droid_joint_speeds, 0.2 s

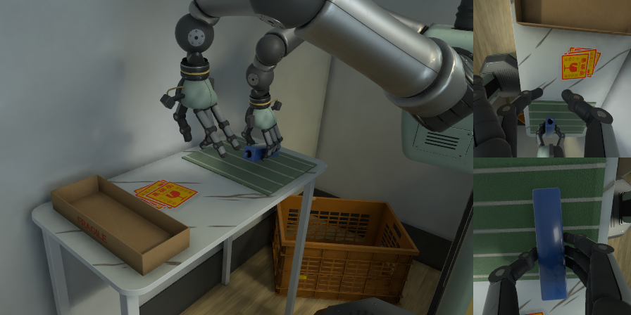R joints 112 -2 -119 89 -71 24 5, 500 0 72, -4 -16 -99, -99 14 1, 35, tips 0 -28 144, 23 24 146, 0 24 146, -23 24 146. L joints 130 48 -124 102 -76 26 -50, 535 297 194, 3 -9 -100, 98 -17 5, 30, tips 0 25 145, 23 -103 129, 0 -23 147, -23 -101 130. Torso joints 594. Base. Camera 85 960 516, 42 -81 -41, -87 -48 6

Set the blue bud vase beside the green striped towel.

[-0.05, -0.44, -0.39, -0.36, -0.17, 0.24, -0.08, 0.84, 0.000, 0.000, 0.000, 0.000, 0.000, 0.000, 0.000, 0.000, 0.000, 0.000, 0.000, 0.000, 0.00, -0.01, 0.00, 0.00, 0.00, 0.00, 0.00, 0.76, 0.000, 0.000, 0.000, 0.000, 0.000, 0.000, 0.000, 0.000, 0.000, 0.000, 0.000, 0.000, 0.000, 0.000, 0.000, 0.00]
